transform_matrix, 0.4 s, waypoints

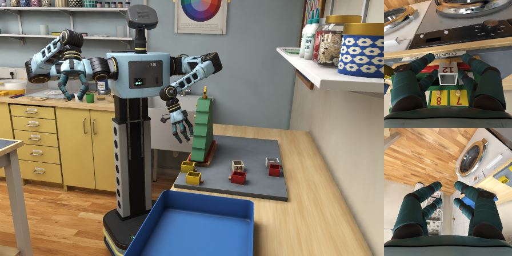R 424 -441 1180, 40 -12 -91, 30 95 0, 22, tips 18 -19 131, 19 20 131, -19 19 131, -19 -19 131. L 466 34 949, 35 24 -90, -58 82 0, 47, tips 19 32 131, 19 -32 131, -19 -25 133, -19 26 133. Base. Camera 1609 -697 1417, -79 53 -30, 55 84 2
right matrix: -0.867 0.297 0.399 0.424 0.270 0.955 -0.125 -0.441 -0.418 0.000 -0.908 1.180; gripper: 0.022; thumb: 0.018 -0.019 0.131; index: 0.019 0.020 0.131; middle: -0.019 0.019 0.131; ring: -0.019 -0.019 0.131
left matrix: -0.737 -0.576 0.353 0.466 -0.522 0.817 0.245 0.034 -0.429 -0.003 -0.903 0.949; gripper: 0.047; thumb: 0.019 0.032 0.131; index: 0.019 -0.032 0.131; middle: -0.019 -0.025 0.133; ring: -0.019 0.026 0.133
base: 0.000 0.000 0.000

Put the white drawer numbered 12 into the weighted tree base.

right matrix: -0.867 0.297 0.399 0.424 0.270 0.955 -0.125 -0.441 -0.419 -0.001 -0.908 1.180; gripper: 0.023; ring: -0.019 -0.020 0.131
left matrix: -0.729 -0.619 0.291 0.474 -0.578 0.785 0.221 0.040 -0.365 -0.007 -0.931 0.951; gripper: 0.048; middle: -0.019 -0.012 0.130; ring: -0.019 0.013 0.130
